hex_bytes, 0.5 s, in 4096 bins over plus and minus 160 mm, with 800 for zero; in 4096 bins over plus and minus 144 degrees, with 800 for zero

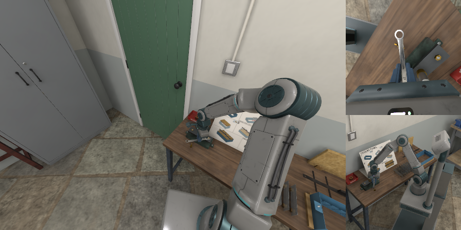R 176 641 464, 0 100 -1, -15 1 99, 13. Base. Camera 711, 0 67 74, 100 0 0

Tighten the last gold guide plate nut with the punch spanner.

8AD7AC7E28027FC7F8FFF804800800
